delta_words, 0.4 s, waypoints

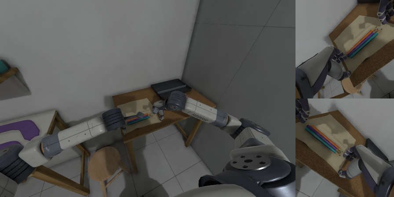R 66 485 421, 0 100 0, -50 0 86, 49, tips 15 16 124, 21 81 126, 4 80 125, -12 78 121, -27 80 109. L -134 485 337, 0 100 0, 24 0 -97, 43, tips 15 -18 124, 21 -76 125, 4 -76 125, -12 -76 122, -28 -78 109. Camera 520, 0 63 77, 100 0 0

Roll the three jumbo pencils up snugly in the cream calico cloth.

R down 7 tipaway 0 close 3t500500500i500495500m500497500r500498500l500498500 L down 7 away 1 tipaway 0 open 1t500500500i500499500m500500500r500500500l500499500
